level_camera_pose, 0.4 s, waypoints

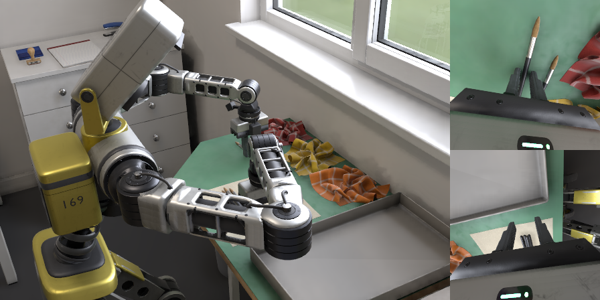R 54 804 1023, 0 100 0, -90 0 -43, 40. L 37 861 1461, 0 100 0, 88 0 47, 21. Base. Camera 875, -3 50 86, 100 5 0
R514701506500600500410500457040 L509715615500600500588500547021 B500500500

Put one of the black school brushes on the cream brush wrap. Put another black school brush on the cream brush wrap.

L509715615500600501588499547017
